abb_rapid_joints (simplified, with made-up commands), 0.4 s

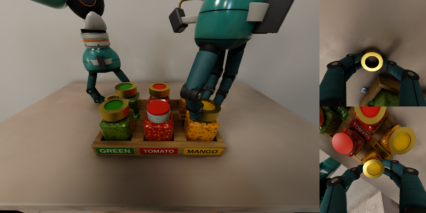R joints 99 50 -84 121 94 -78 135, 348 -76 92, 0 0 -100, 71 -70 0, 39, tips 0 -27 145, 12 28 146, -12 30 147. L joints 90 49 -88 88 -87 74 -11, 501 154 17, -1 0 -100, 38 -93 0, 39, tips 0 28 145, 12 -28 146, -12 -28 146. Torso joints 482. Base. Head 0 35. Camera 196 0 194, 82 0 -57, 0 -100 0
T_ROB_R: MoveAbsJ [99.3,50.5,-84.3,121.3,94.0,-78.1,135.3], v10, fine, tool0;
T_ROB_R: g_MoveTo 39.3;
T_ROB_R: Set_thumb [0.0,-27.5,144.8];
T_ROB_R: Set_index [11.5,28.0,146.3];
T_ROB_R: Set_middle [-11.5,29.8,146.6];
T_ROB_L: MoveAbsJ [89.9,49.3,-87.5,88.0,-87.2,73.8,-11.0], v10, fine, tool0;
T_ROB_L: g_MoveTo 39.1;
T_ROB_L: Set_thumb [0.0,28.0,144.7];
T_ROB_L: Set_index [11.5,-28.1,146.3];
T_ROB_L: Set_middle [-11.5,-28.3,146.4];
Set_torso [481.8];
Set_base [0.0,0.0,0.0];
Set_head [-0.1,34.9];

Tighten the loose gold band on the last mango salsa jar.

T_ROB_R: MoveAbsJ [99.3,50.7,-84.3,121.1,94.3,-78.1,139.2], v10, fine, tool0;
T_ROB_R: g_MoveTo 24.5;
T_ROB_R: Set_thumb [0.0,4.4,130.9];
T_ROB_R: Set_index [11.5,2.4,137.5];
T_ROB_R: Set_middle [-11.5,1.9,136.7];
T_ROB_L: MoveAbsJ [89.9,49.2,-87.6,87.9,-87.2,73.8,-11.1], v10, fine, tool0;
T_ROB_L: g_MoveTo 24.6;
T_ROB_L: Set_thumb [0.0,-4.6,130.3];
T_ROB_L: Set_index [11.5,-1.1,137.4];
T_ROB_L: Set_middle [-11.5,-1.3,137.4];
